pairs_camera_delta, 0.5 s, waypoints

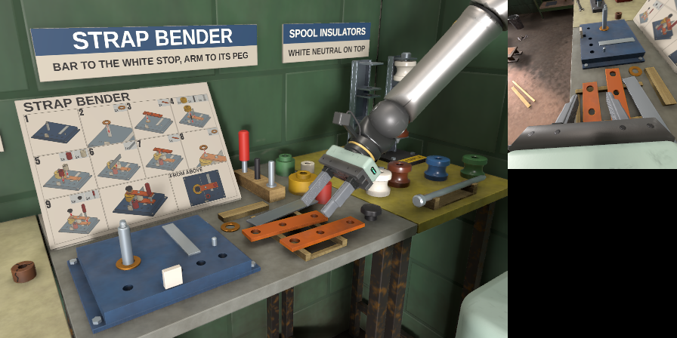R 123 67 780, -65 74 -15, -50 -28 82, 52. Camera 404, -2 -94 -33

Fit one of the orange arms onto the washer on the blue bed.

position x=+30 y=+7 z=+14 rotation rx=-0.4 ry=-1.1 rz=-0.2
